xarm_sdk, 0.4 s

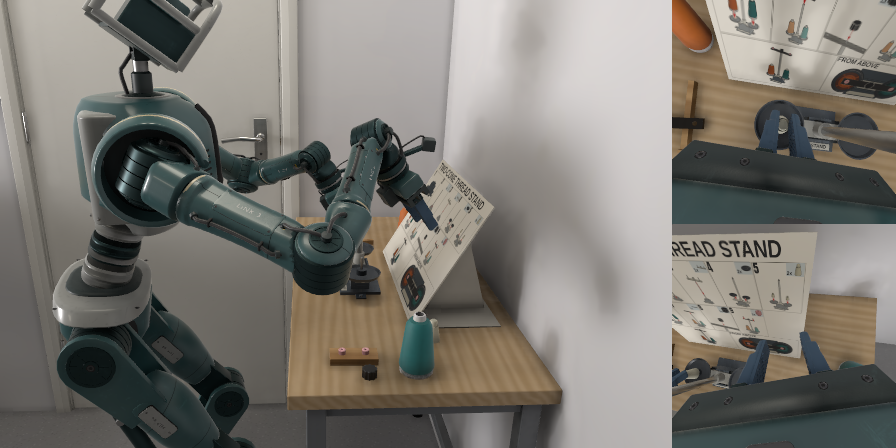R 550 -149 234, 58 9 -81, 16 -99 0, 44. L 498 137 122, 51 -12 -85, -24 -97 -1, 14. Base. Camera 126 -1149 594, 22 92 -33, 97 -23 1
right.set_servo_cartesian([550.5, -149.5, 234.2, -179.8, -36.1, 8.9])
right.set_gripper_position(338)
left.set_servo_cartesian([498.0, 136.7, 121.6, -179.4, -31.7, -14.4])
left.set_gripper_position(110)
base.move(0.0, 0.0, 0.0)

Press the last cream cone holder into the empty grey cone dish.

right.set_servo_cartesian([550.9, -170.8, 185.8, -179.8, -36.1, 8.0])
right.set_gripper_position(266)
left.set_servo_cartesian([500.5, 142.6, 136.3, -179.4, -32.0, -13.7])
left.set_gripper_position(275)
base.move(0.0, 0.1, 0.0)
